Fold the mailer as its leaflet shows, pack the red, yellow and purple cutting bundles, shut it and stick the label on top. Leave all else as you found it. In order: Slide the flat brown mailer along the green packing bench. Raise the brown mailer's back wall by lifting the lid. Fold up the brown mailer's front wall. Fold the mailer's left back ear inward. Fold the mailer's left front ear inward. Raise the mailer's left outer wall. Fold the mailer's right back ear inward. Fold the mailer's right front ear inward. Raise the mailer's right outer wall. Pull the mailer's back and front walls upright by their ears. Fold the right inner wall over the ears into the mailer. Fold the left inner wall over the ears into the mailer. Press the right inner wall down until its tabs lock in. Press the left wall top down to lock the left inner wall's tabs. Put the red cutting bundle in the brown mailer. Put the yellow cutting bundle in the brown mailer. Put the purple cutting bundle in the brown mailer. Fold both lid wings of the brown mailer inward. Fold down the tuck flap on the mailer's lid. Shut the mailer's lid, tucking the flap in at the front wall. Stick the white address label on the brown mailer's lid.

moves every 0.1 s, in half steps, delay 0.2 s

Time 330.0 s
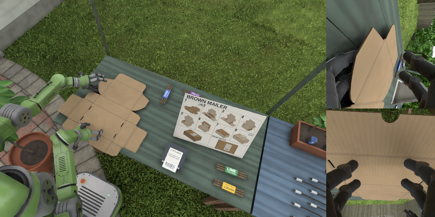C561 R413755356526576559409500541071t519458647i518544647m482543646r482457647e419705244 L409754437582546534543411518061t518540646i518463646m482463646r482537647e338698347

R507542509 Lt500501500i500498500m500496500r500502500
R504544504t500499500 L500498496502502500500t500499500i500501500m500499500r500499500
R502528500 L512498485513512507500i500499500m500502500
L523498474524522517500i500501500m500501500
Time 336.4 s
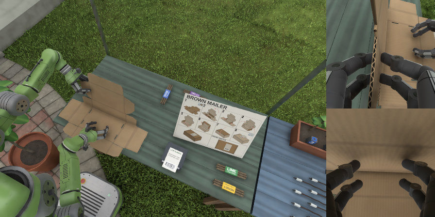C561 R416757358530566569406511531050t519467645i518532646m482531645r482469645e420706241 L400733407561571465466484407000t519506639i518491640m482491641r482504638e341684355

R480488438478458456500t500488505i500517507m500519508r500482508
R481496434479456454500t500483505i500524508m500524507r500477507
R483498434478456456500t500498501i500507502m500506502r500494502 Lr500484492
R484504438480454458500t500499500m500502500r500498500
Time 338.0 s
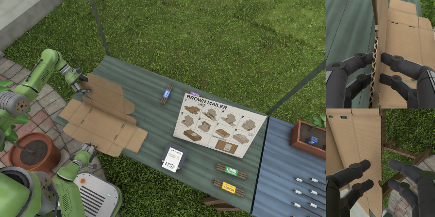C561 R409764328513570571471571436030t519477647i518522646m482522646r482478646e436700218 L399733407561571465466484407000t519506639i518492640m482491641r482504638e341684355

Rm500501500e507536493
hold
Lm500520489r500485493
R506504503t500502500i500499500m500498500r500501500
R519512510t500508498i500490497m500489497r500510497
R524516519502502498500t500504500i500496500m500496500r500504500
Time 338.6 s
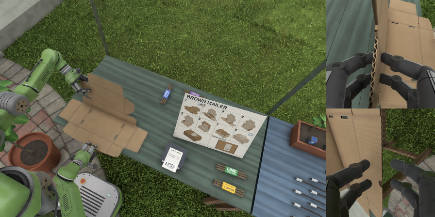C561 R409765328513570571471571435031t519477647i518523646m482524647r482477646e435701217 L399733407561571465466484407000t519506639i518492640m482491641r482504638e341684355

R521510526t500508498i500490497m500490497r500510497
R511504525502500498500t500499501i500502502m500502502r500498502
R505500515t500503500i500498501m500502501r500502501
R502500504502500500500t500502501i500499502r500501502
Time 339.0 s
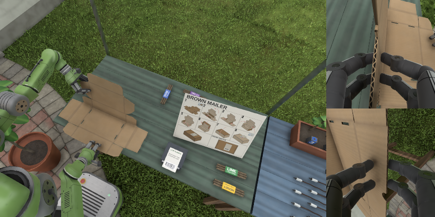C561 R414767333514569571471572437016t519484645i518515645m482516645r482485645e427703218 L399733407561571465466484407000t519506639i518492640m482491641r482504638e341684355

Rt500504501i500496501r500504501e503528494
Rt500504500i500496500m500501500r500504500e505528492
R498498498t500505500i500495500r500505500
Rt500505500i500494500r500505500
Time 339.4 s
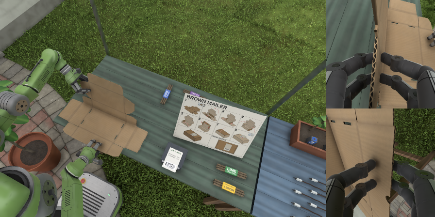C561 R414767334514568572471572437011t519487647i518514647m482519646r482486647e427704218 L399733407561571465466484407000t519506639i518492640m482491641r482504638e341684355

Rt499500500i500495500r500505500
Rt500499500i500500499r500505500
Ri500500499r500505500
Rt500514494i500481491m500483494r500516492
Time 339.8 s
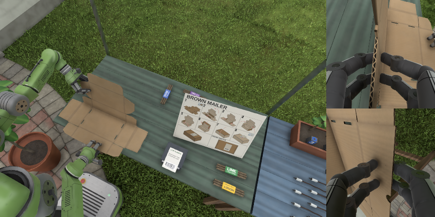C561 R414767334514568572471572437007t518488647i518511647m482520646r482492647e427704218 L399733407561571465466484407000t519506639i518492640m482491641r482504638e341684355

Rt500525487i500465480m500467484r500530480
Rt500531481i500456468m500458474r500539468
Rt500528482m500461475r500539468
R500498498492500503500i500459469m500463476 L504506504496496504500
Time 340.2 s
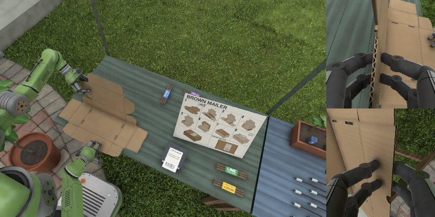C561 R414766334514567573471573438000t518493645i518508646m482514645r482495646e427704218 L399733407561571465466484407000t519506639i518492640m482491641r482504638e341684355

R504480502479500508500i500460470 L512512521487492509500i501515491
R507466511464500514500r500539468 L515514528485490510500m501520488
R508462521456500520500 L510512519491492507500
R507466529451500523500 L503510506498494502500
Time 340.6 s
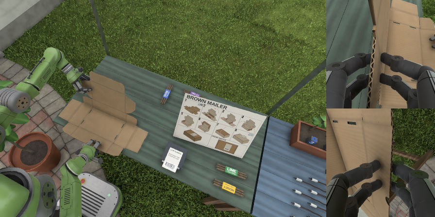C561 R415763335511576564468564430000t518494645i518508646m482513645r482495645e421703220 L401734410559572463471476407000t519505639i518492640m482491641r482504638e343680361

R511470533451500523500 L502510500500494502500
R512474535451498523500t500525484i500459470m500466478r500537470 Li501515491
R514482540451498523500 L502514500500496502500i501515491m501520488
R516488542449500523500m500468480r500537470 Li501515491m501520488r501485494
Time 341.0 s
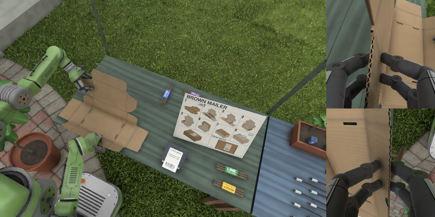C561 R417757340497594535460531414000t519494644i518507645m482511643r482496645e414703241 L402735412559572464474475407000t519505639i518492640m482491641r482504638e344680361

R518492542449500523500 L500514498498496500500t499495497i501515491m501520488
R516500540451500523500 Li501515491m501520488
R516508538452500521500i500460471m500470482 L500512496i501515491m501520488r501485493
R516516538452498521500 Li501515491m501520488r501485493
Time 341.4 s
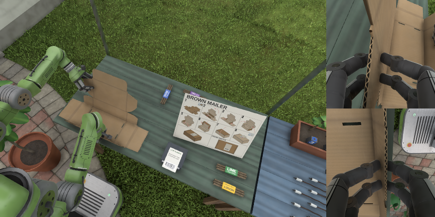C561 R420755346481598501458493409000t519495644i518507645m482510642r482497644e417698270 L402735412560573465476475406000t518505639i518492640m482491640r482504638e343680361

R514522536454498521500i500461472m500471484 Li501515491m501520488r501485493
R513528531454500521500 Li501515491
R509530525458500520500m500473485r500536472
R506530519464498516500
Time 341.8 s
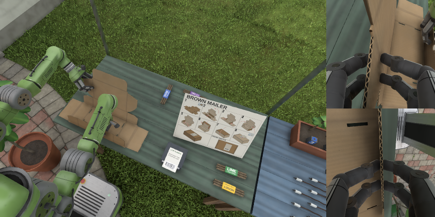C561 R423757354467589469462457418000t519495644i518507644m482508641r482496644e426688300 L402735413560573466476475406000t518505639i518492640m482491640r482504638e343680361

R498516500491498505500m500475486r500538470 L501510494t500495498
R488498479521498492500i500461474m500476488 L501510494500498502500
R484490464538498484500 L501510492500496502500
R480490460542498482500 L501510490500496502500
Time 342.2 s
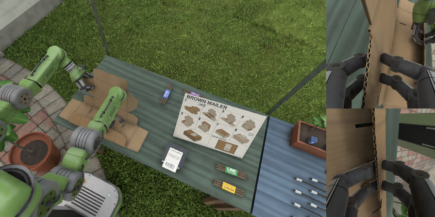C561 R424758356463584461463448423000t519495644i518507644m482507641r482495645e428685307 L403736414559573465477475406000t518505639i518491640m482491640r482505638e344680361

R480494462540498482500t500525483r500539468 L503510494500496502500
R482500464540498482500 L506512499500496502500t500496498m500519489r500487494
R483504466540498482500 L508514501500494502500t500500501i500508495m500513493r500493498
R483506466538498482500 L508512501500494502500t500503502i500504498m500508496r500497501
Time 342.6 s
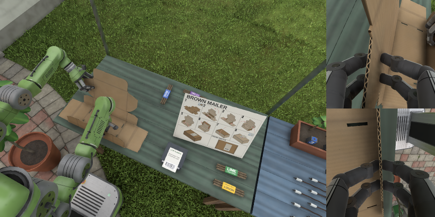C561 R421755349476596489458480411000t519495645i518507644m482508642r482496645e420693281 L403736414559574467479475406000t518505639i518491640m482491640r482505638e344680361

R489506475528498487500i500461472m500474486r500539468 L506510497500496502500t500501500i500502499m500504498r500498500
R493506487 L506510497500496502500t500499499i500501500m500500501r500499499
Re500558498 L508510499500496502500t500499499i500499500m500499500r500500499
Re499556506 L508508501500496502500i500501500r500499500
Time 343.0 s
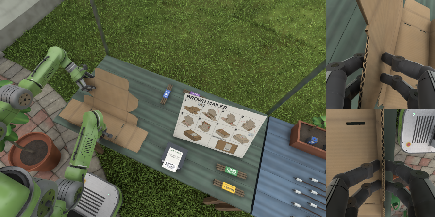C561 R419755346485598509458502409000t519495644i518507644m482508643r482496644e416697264 L403737414559575469482474405001t518507639i518490640m482490641r482506639e344680361

L506504503500496502500i500501500r500500501
Re502556504 L504502502500494502500r500500501
R498506496 L504500500t500509502i500493501m500493501r500509502
Re500558504 L504500500502496502500t500511505i500493504m500492504r500511505
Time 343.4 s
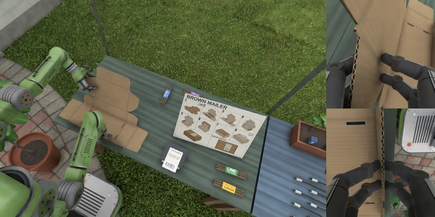C561 R419755346485598509458502409000t519495644i518507644m482508643r482496644e416697264 L405738415558576470485474405002t518507639i518489641m482489641r482506639e345681361

L504500502502496502500t500514505i500487504m500487504r500516505
L504500502500496502500t500508504i500493503m500493503r500509504
L504500502500496502500t500510502i500490502m500490502r500511502
L502502502t500512502i500489502m500489502r500512502
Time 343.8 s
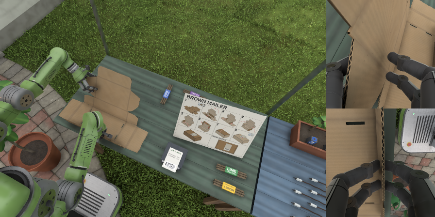C561 R419755346485598509458502409000t519495644i518507644m482508643r482496644e416697264 L406738416558576472488474404027t518521645i518478645m482478645r482521644e345681361

L471506509502498502500i500490501m500490501r500511501
L426510518t500506501r500507501
L399512524t500503500i500497500m500497500
L395514523t500501500i500499500m500499500
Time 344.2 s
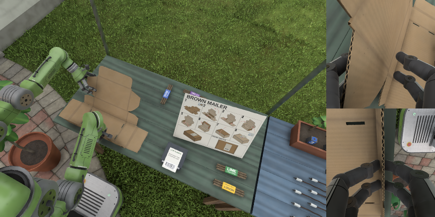C561 R419755346484598509458502409000t519495644i518507644m482508643r482496644e416697264 L399740418557578473490474404049t518532647i518468646m482467646r482532646e342681361

L416514519512510497500
L444514512527522493500t500499500i500501500m500501500r500499500
Rt499526483m500475486r500539467 L471514505539532488500t500497500i500504500m500504500r500496500
L486514503548538485500t500499500i500500501m500500501r500499500
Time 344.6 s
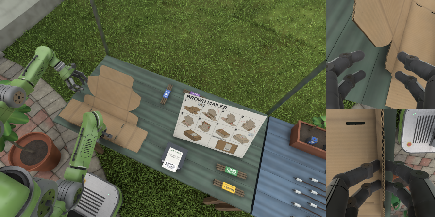C561 R419755346485598509458502409000t519495644i518507644m482508643r482496644e416697264 L381743423558578476483484403051t518533647i518467646m482467646r482533646e334683362

L494514501552542485500t500498500i500503500m500503500r500497500
L494514501554542485500t500490498i500513497m500513497r500487497
L492514501554542483500t500497500i500503500m500503500r500498500
L492516501554542483500t500494498i500509498m500509498r500491498
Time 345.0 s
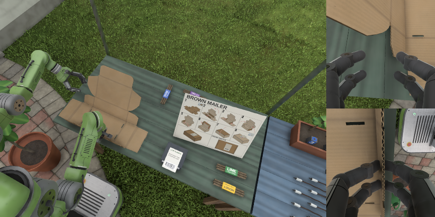C561 R419755346485598509458502409000t518495644i518507644m482508643r482496644e416697264 L379746424561578488455522413041t518529646i518472646m482472646r482528646e332692355

L494516501552540483500t500502501i500497501m500497501r500503501
L494516501552540483500t500501501i500499501m500499501r500501501
Re502558504 L492514503554542483500t500500501i500501501m500501501r500500501
Re502558504 L494516503554542483500t500500501i500499501m500499501r500501501
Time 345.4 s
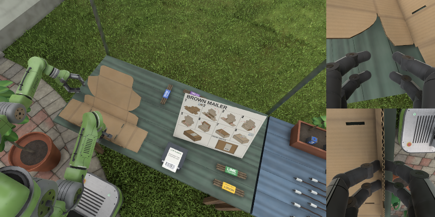C561 R419755346485598509458502409000t518495644i518507644m482508643r482496644e416697264 L377749425568573498438556445036t518527646i518475646m482475646r482525646e329700350

Re502560504 L492516503554542485500t500498500i500503500m500503500r500498500
Re502560504 L492514503552542485500t500492498i500511497m500511497r500489497
Re502560504 L494514503552542483500t500497500i500502500m500502500r500498500
Ri500461472m500475487r500539466e502560504 L494516503552540483500i500498501m500498501r500501501
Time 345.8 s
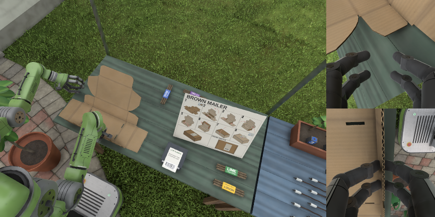C561 R419755346485598509458502409000t518495644i518507644m482508643r482496644e416697264 L376753426576565502436576492029t518524646i518478646m482478646r482522646e326705348

Re502560504 L494512501539528488500
Re502560504 L496502500519512496500m500498500
Re502560504 L500498498i500499500
Re502558504
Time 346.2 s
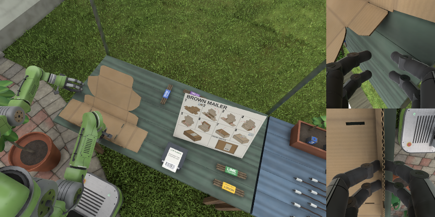C561 R419755346485598509458502409000t518495644i518507644m482509643r482496644e416697264 L375755427582557503444579525030t518523647i518477647m482477647r482522647e324706349

Re502558504
Re502560504
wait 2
L516506498t500497500i500503500m500502500r500498500
L532512497t500494498i500509497m500507498r500492497
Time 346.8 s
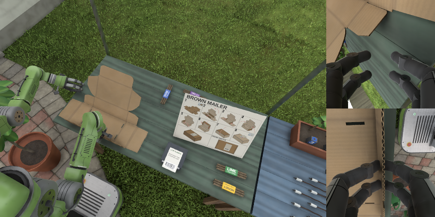C561 R419755346485598509458502409000t518495644i518507644m482509643r482496644e416697264 L375755427582558503444579525030t518523647i518477647m482477646r482523647e325706349

L539514496t500498500i500502500m500501500r500498500
L539514496t500496500i500504500m500503500r500496500
L535512494i500502501m500502501r500498501
Rt500526482i500461473m500476488 L529510489500502500500t500496501i500504501m500503501r500496501
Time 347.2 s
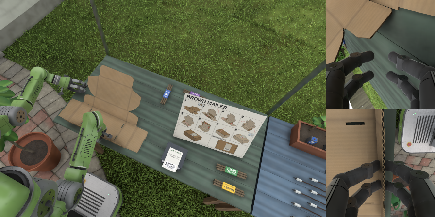C561 R419755346485598509458502409000t518495644i518507644m482509643r482496644e416697264 L382758427582558502444579525022t518519646i518481646m482481646r482519646e328706350

L511508471500504502500t500497500m500504500
L493506449500504504500t500493498i500509497m500509497r500491497
L481502430497504506500t500499500i500501500m500502500r500499500
L478500421497508510500
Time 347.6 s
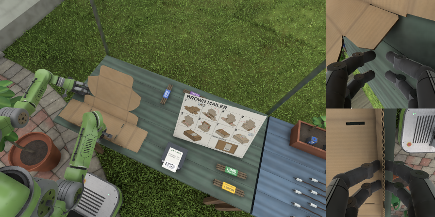C561 R419755346485598509458502409000t519495644i518507645m482509643r482496644e416697264 L385760421581559501443578526011t518513646i518486646m482486646r482514646e329709345

L485508412494514517500
L498502419496516522500
L513502429495516526500
L525502438497516530500
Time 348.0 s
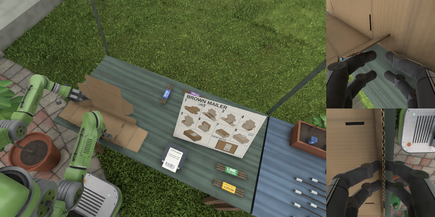C561 R419755346485598509458502409000t519495644i518507645m482509643r482496644e416697264 L382760404573568493437572529012t518514647i518486647m482486646r482514647e328714332

L534500447498514534500
L539498452502510534500i500499500
L547498459506506535500
L556500468508504535500
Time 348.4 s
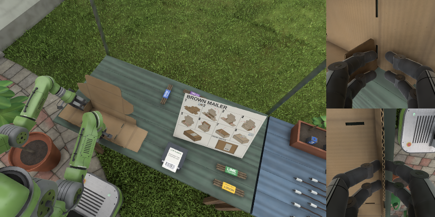C561 R419755346485598509458502409000t519495644i518507645m482509643r482496644e416697264 L388761393554583487424555534012t518514647i518486647m482487646r482514647e333713327

L567504491511502533500
L563508511511502525500t500501500i500499500m500497501r500501500
L503502506503502510500m500496501
L435492489492502495500t500502500i500498500m500495501r500502500
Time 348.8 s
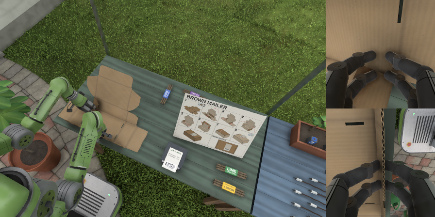C561 R419755346485598509458502409000t519495644i518507645m482509643r482496644e416697264 L400762390533594493414534539013t518514647i518485647m482487646r482515647e342711328

L396488479487504489500i500499500m500498500
L390488478485504486500t500502500i500498500m500498500r500502500
L391490485483504486500m500499500
L392494491482504484500t500502500i500498500m500499500r500502500
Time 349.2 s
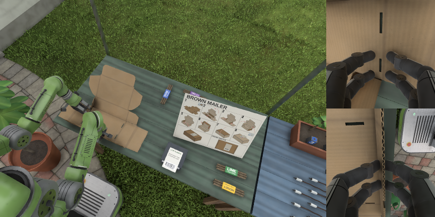C561 R419755346485598509458502409000t519495644i518507645m482509643r482496644e416697264 L383760387538591485417541538017t518516647i518483647m482483647r482516647e334712324

L394496497482506484500m500499500
Ri500460472r500539466 L398498493481506486500t500502500i500498500m500499500r500502500
L413500469482508496500m500499500
L432502441485510508500t500502500i500498500m500498500r500502500
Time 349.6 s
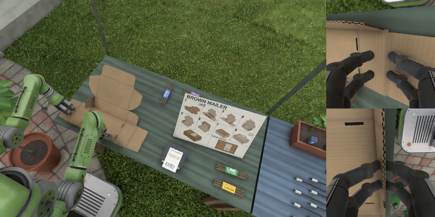C561 R419755346485598509458502409000t519495644i518507645m482509643r482497644e416697264 L361759385547584473424555535021t518518647i518481647m482482647r482518647e327709326

L448502418488512517500
L463502408488514521500m500498500r500502500
L495502417490510519500i500499500
L525502438493506511500
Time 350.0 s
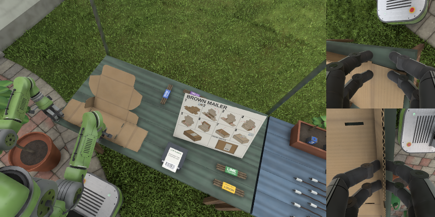C561 R419755346485598509458502409000t519495644i518507645m482509643r482497644e416697264 L349760370537585462421550536025t518520647i518480647m482480647r482520647e325705317

L545502471497504506500
L557502498502500500500
L555498530506496497500
L547496553510494497500
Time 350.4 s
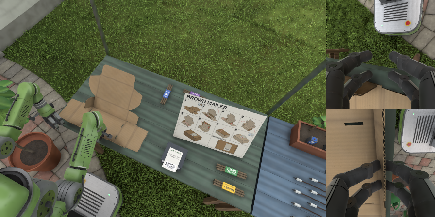C561 R419755346485598509458502409000t519495644i518507645m482509643r482497644e416697264 L357760363531586459419546537025t518520647i518479647m482479647r482521647e327706312

L550494560516492498500
L561496553522490498500
L570498539524490499500
L576500526522490500500
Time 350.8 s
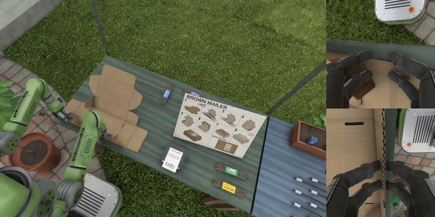C561 R419755346485598509458502409000t519495644i518507645m482509643r482497644e416697264 L368760375534589470418544537025t518520647i518479647m482479647r482521647e330709318

L578500506520492504500
L574502488515496510500
L558504460511498511500
L538504446507498509500t500501500i500498500
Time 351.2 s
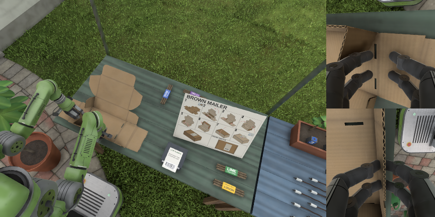C561 R419755346485598509458502409000t519495644i518507645m482509643r482497644e416697264 L384760377532594484415535539024t518520647i518480647m482479647r482521647e334712317

L493498489500500496500
L449490547492500483500i500497500m500499500r500501500
L425486579487500474500
L419486582487500470500t500501500m500499500
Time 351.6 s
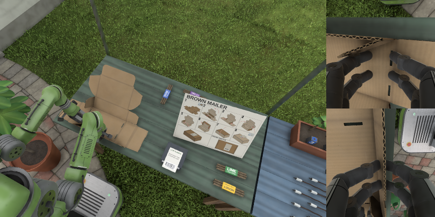C561 R419755345484598509458502409000t518495644i518507645m482510643r482497644e416697264 L384760376533593485415536539027t518521647i518478647m482479647r482521647e333712316

L412488571485500466500
R500504498500500498500 L405488561486498464500m500499500
R497504492507500495500 L402488552492494465500
R495504487513498493500 L401490546495490467500t500501500r500501500
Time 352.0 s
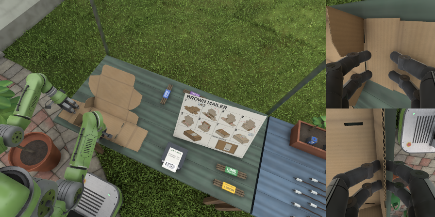C561 R419755346485598509458502409000t518495644i518507645m482510643r482497644e416697264 L367757391555580475427560533029t518522647i518477647m482478647r482522647e327708330

R495502485517498492500 L399492542499488468500
R497498488517500494500 L406492538503488472500
R507482489513500507500 L441494524502492484500
R500500500496500502500 L496498500500500500500
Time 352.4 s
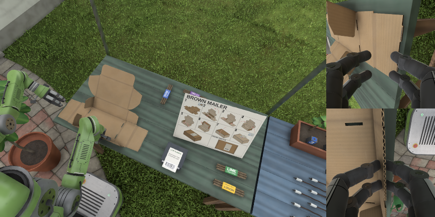C561 R419755344489597520459514410000t518495644i518507645m482510643r482497644e415699255 L350755400571567478439574528030t518523647i518477647m482478647r482523647e318705338

hold
Ri500460471m500473486r500537468
hold
L498500498
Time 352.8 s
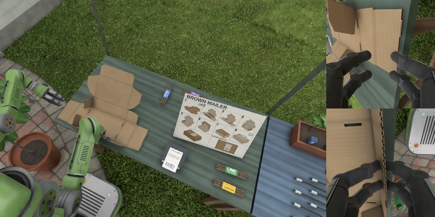C561 R419755344489598518459512410000t518495644i518507645m482511644r482498644e415699257 L350755400571567478439574528030t518523647i518477647m482478647r482523647e318705338

L494500497504498504500i500499500m500499500
R498498498502500496500 L484500498510494515500
L474498497515490526500i500500499
R498500496504500496500 L472494497519490530500i500501500
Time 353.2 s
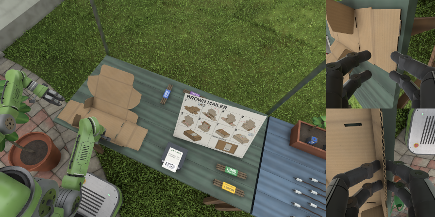C561 R418755344489598519459513410000t518495644i518507645m482510644r482498644e415699256 L348755400568571482435570529030t518523647i518477647m482477647r482523647e318706336

R504494496506500503500 L478496498515492528500
R515478493507498515500 L490498499508496515500
R523464494507500527500e498498500
R525458495509500531500e499500506
